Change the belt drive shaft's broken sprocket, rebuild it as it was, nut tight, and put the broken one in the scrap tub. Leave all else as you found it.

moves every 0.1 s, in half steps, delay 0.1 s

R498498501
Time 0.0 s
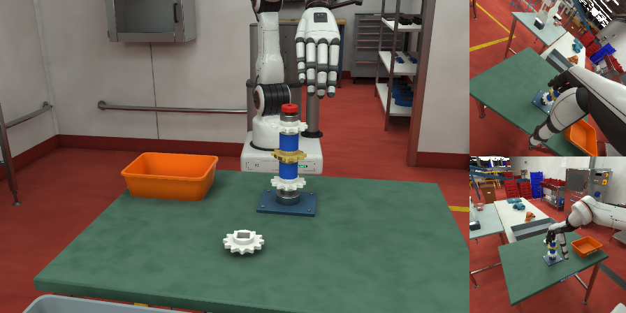C521 R557561548500600500489500401136t521485675i530648677m506649678r482650673l460647646e527511679

E497507
E492521
E488532
E489529
hold
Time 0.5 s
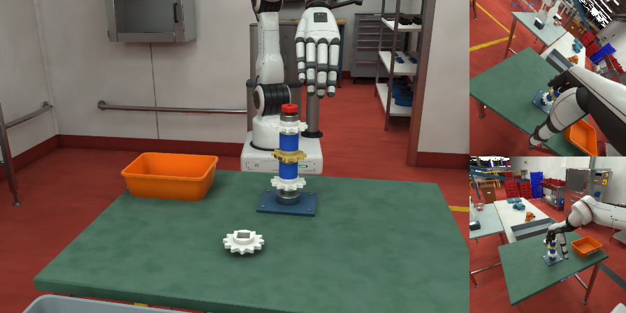C521 R557561548500600500489500401136t521485675i530648677m506649678r482650673l460647646e527511679

hold
hold
hold
hold
hold
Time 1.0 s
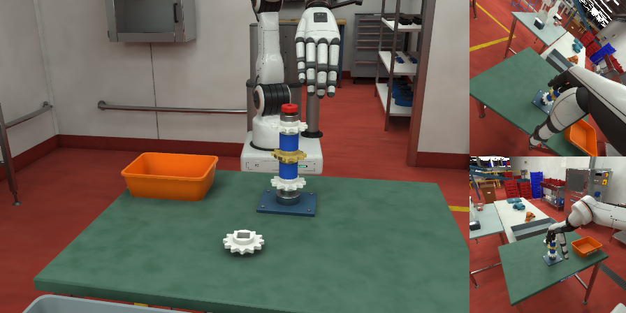C521 R557561548500600500489500401136t521485675i530648677m506649678r482650673l460647646e527511679

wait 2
Ri501500500m501500500r500482502l500495503
Ri503500500m502500500r500445491l503462509
Ri503500500m503500500r502414454l509421491
Rr504431429l510417449
Rr503468439l505452435
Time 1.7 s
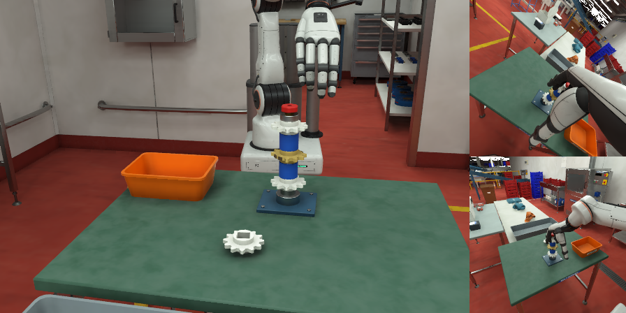C521 R557561548500600500489500401136t521485675i533648677m508649678r483588660l464602654e527511679

Rr501495467l501490455
Rr500500489l499503482
Ri501500500r500501495l500501495
R499496503l501500497
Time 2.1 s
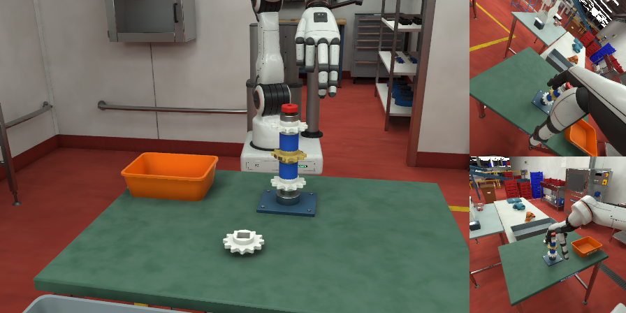C521 R557561548500600500489500401136t521484675i533648677m509649678r486556596l469555589e527511679

R499486503l501500498e500486500
R498474501l501500498e500472500
R498462501e500462500
R498456501e500460500
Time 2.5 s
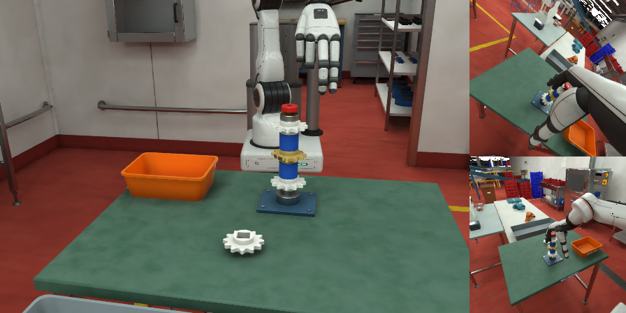C521 R557558548500600500489500401136t521484675i534648677m509649678r486557594l470555585e527508679

R500444500e501458497
R498450501e499458498
R498458501e500458500
R498460501e500458500
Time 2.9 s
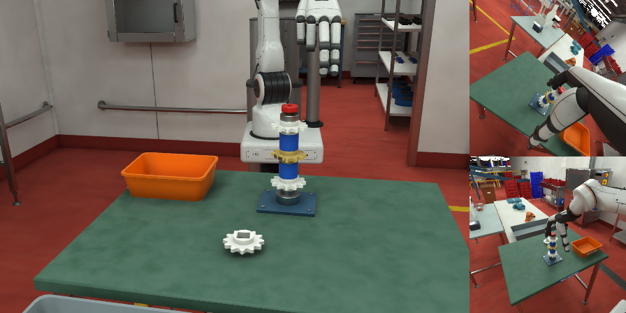C521 R557547548500600500489500401136t521484675i534648677m509649678r486557594l470555585e527499679

R498458501e500458500
R499456503e500458500
R499458503e500460500
R498460501e500460500
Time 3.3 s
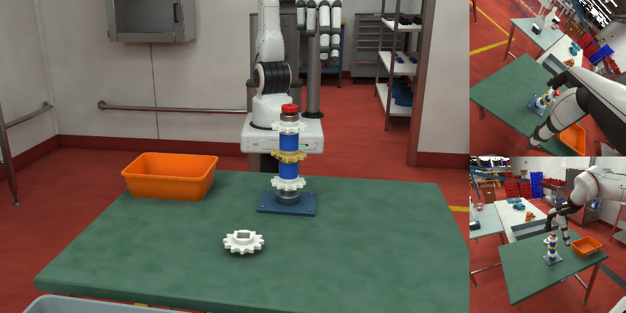C521 R557538548500600500489500401136t521484675i534648677m509649678r486557594l470555585e527490679

R498462501e500460500
R498462501e500460500
R498458501e500460500
R498460501e500460500
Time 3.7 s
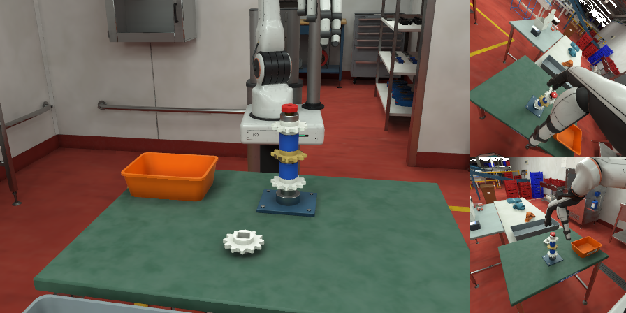C521 R557530548500600500489500401136t521484675i534648677m509649678r486557594l470555585e527481679

R499462503e500460500
R499460503e500460500
R498460501e500460500
R498468501e500460500
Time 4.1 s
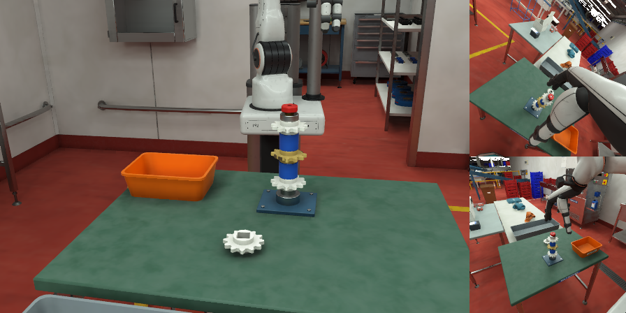C521 R557521548500600500489500401136t521484675i534648677m509649678r486557594l470555585e527472679

R498482501e501472502
hold
hold
hold
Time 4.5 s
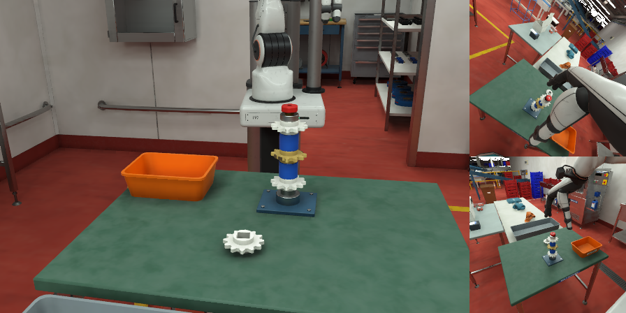C521 R557517548500600500489500401136t521484675i534648677m509649678r486557594l470555585e527466679

hold
hold
B503500500
B513502500
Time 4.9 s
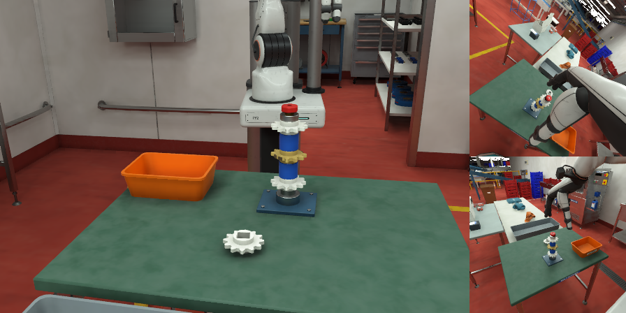C521 R557517548500600500489500401136t521484675i534648677m509649678r486557594l470555585e527466679

B528505500
R500502494 B542508500
B549509500
B550509500
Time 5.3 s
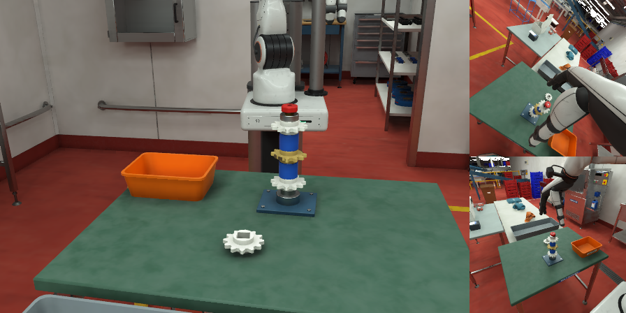C521 R558517534500600500489500401136t521484675i534648677m509649678r486557594l470555585e527466668

B542507500
B530505500
B514502500
hold
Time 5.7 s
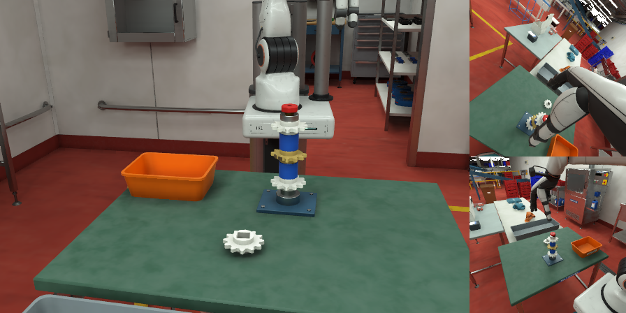C521 R559517516500600501489501401136t521484675i534648677m509649678r486557594l470555585e529466649

hold
hold
hold
hold
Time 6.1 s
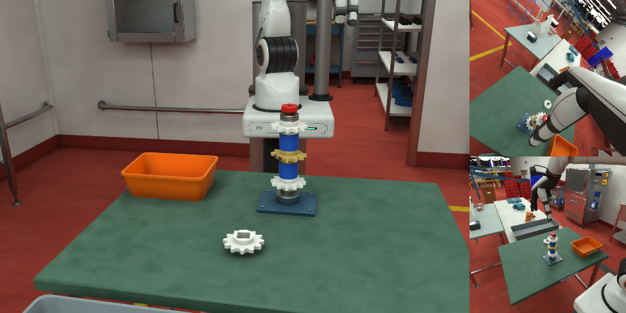C521 R559517517500600500489500401136t521484675i534648677m509649678r486557594l470555585e529466649

hold
hold
R494506500500508500500t500504501i500493501m500496500
R486514496500516500500t500510501i500487501m500490500
R479524494500524500500t500511501i500486500m500488500
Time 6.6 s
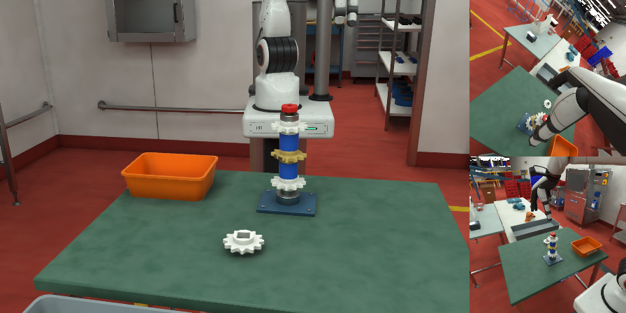C521 R559517517500600500489500401136t521484675i534648677m509649678r486557594l470555585e529466649

R473530494500530500500t500513500i500489500m500488500
R470534493500534500500t500512500i500488500m500488500
R470534493499534503500t500512500i500487500m500488500
R472536492501534502500t500513500i500488500m500488500
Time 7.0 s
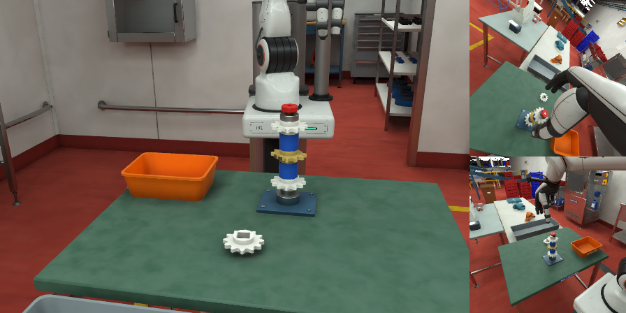C521 R553524515501600500466501406108t522502677i534629678m509632678r486557594l470555585e529466647

R472536492501536502500t500512500i500488500m500488500
R470534493501536502500t500511500i500488500m500488500
R470534493498536501500t500510500i500488500m500488500
R468536493501536502500t500510500i500489500m500488500
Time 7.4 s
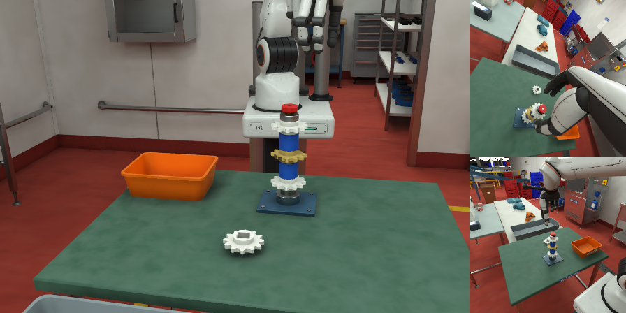C521 R548531514501600500445500417080t522515677i534614678m509619678r486557594l470555585e530465642

R469536495501534502500t500509500i500495500m500488500
R470534493501534502500t500509500i500496500m500495500
R469534495501536502500t500503500m500496500
R469536495500536500500t500503500
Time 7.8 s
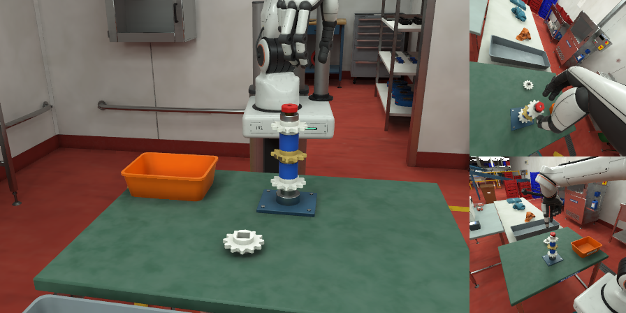C521 R541539512500600500422500437053t522528677i534602678m509603678r486557594l470555585e533465635

R469536495500536500500t500501500i500499500
R468534493501536502500t500507499i499496499m500496499r500500497l500500498
R469534495501534502500t500501500i500499500m500499500r500500499l501500500
R472534496501532502500t500501500i500501500
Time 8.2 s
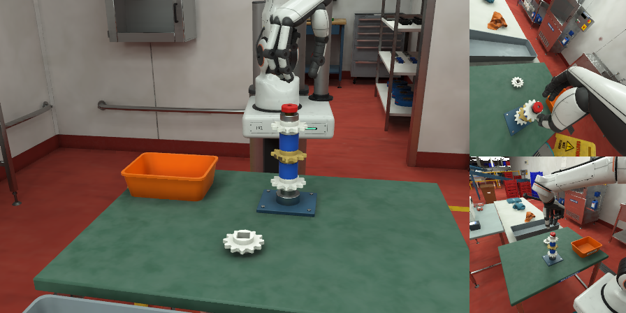C521 R534547510500600500408500461047t522532676i534600678m509600678r486557593l470555584e535465626

R474528498500530500500r500500501l500500501
R479522498500524500500r500500501
R483516499500516500500
R492508500501508502500
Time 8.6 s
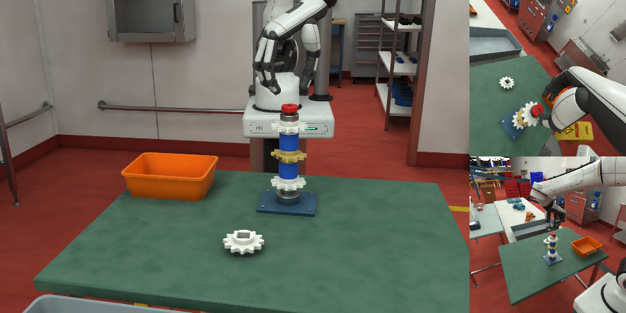C521 R529554509500600500402500482046t522533676i534600678m509600678r486557594l470555585e537467618

hold
R501498502500500500500
hold
R499500503500502500500
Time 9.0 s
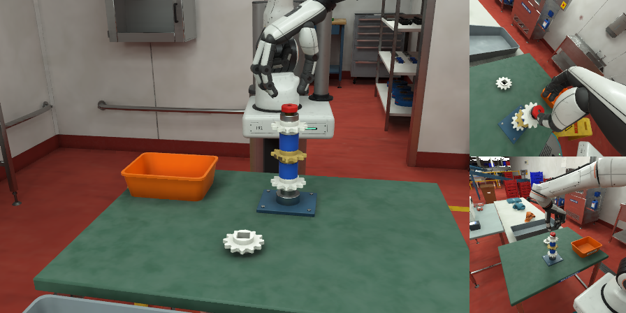C521 R528555509500600500401500486046t522533676i534600678m509600678r486557594l469555585e537467616

R501502502500508500500
R503506501500514500500
R505510503500520500500
R506512505500526500500
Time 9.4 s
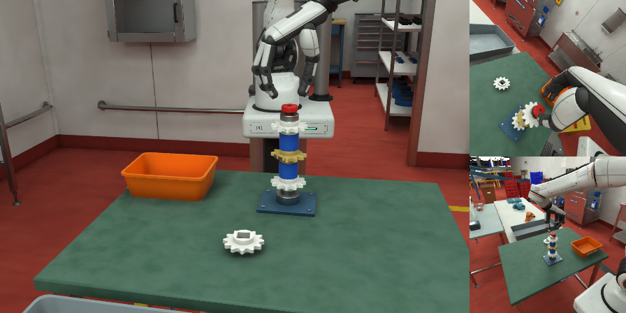C521 R528556509500600500400500492046t522533676i534600678m509600678r486557594l469555585e537467614

R503512503502524499500
R503510501502518499500
R501508502500516500500
R499506503499514498500
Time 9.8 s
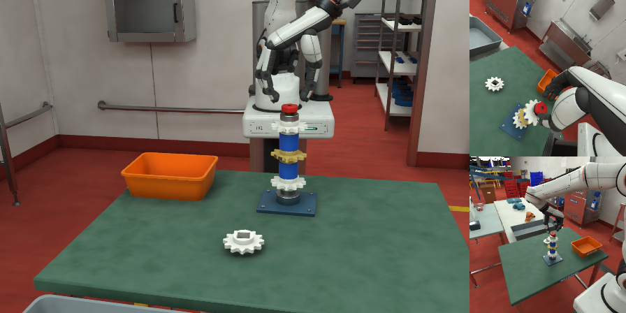C521 R530559509500600500401500511046t522533676i534600678m509600678r486557594l469555585e539469608

R499506503499514498500
R499506503500514500500
R499506503500514500500
R499506503500514500500
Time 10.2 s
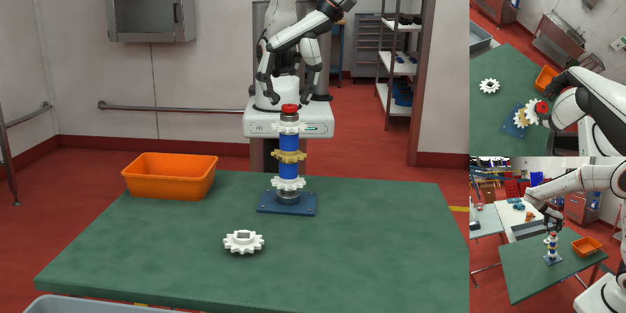C521 R530560509500600500402500520046t522533676i534600678m509600678r486557594l469555585e540470605

R499508503500514500500
R499508503500514500500
R499506503502514499500
R498506501500514500500
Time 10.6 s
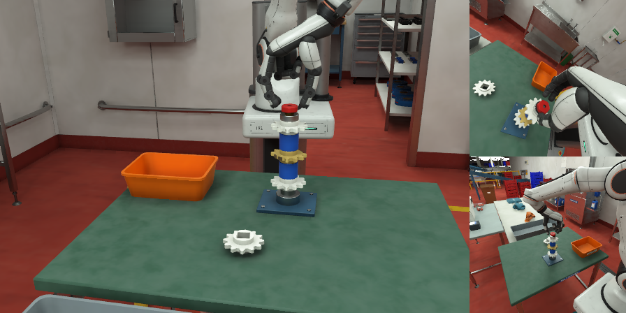C521 R530562509500600500405500531046t522533676i534600678m509600678r486557594l469555585e540472601

R498508501500514500500
R497508503500514500500
R497506503500512500500
R499504503499518498500
